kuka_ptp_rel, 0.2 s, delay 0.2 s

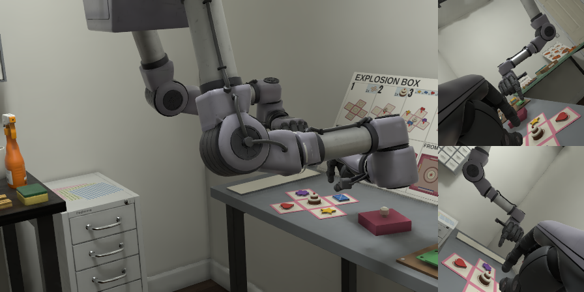R joints -5 17 96 94 -81 -87, 366 -136 88, 8 64 -77, 10 76 64, 0, tips 15 36 124, 21 58 125, 5 43 74, -11 40 66, -27 38 60. L joints 10 9 81 86 -99 -91, 399 100 87, -8 -64 -77, 10 76 -64, 0, tips 15 -35 124, 21 -58 126, 5 -43 75, -11 -40 66, -27 -38 60. Torso joints 622. Base. Camera -332 -1164 478, 37 90 -24, 92 -40 -5

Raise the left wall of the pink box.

R: PTP_REL {A1 0.04, A2 -0.17, A3 -0.02, A4 -0.12, A5 -0.02, A6 0.01}
L: PTP_REL {A1 0.04, A2 0.13, A3 -0.02, A4 0.08, A5 -0.03, A6 0.01}
L: GRIP(0.3)
